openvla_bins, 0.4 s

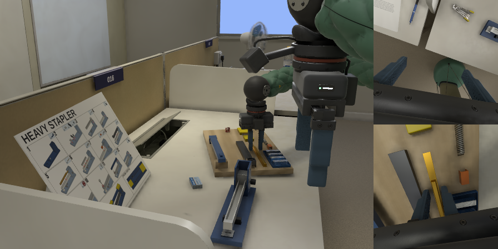R 244 78 1284, 4 95 30, 100 -5 4, 23. L 166 45 491, 1 96 30, 16 -29 94, 110. Camera 500, 0 -95 -30

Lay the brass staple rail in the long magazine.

128 128 128 128 128 128 1 128 128 128 128 128 128 255
